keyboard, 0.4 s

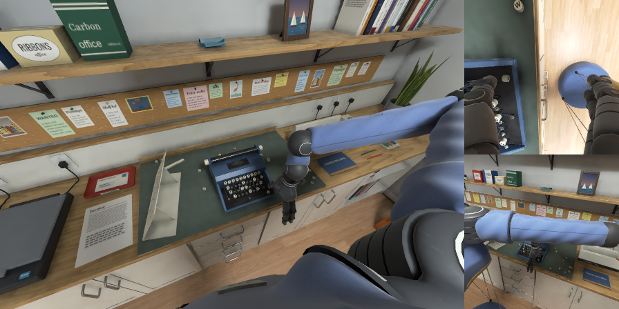R 216 704 384, -2 100 7, 27 7 -96, 152, tips 0 -92 177, 15 90 178, -15 91 178. Base. Head -20 45. Camera 789, 0 71 70, 100 0 0

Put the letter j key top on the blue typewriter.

> a2 r16 w7 e1 x23 thumb 0 16 0 index 0 -19 0 middle 0 -19 0
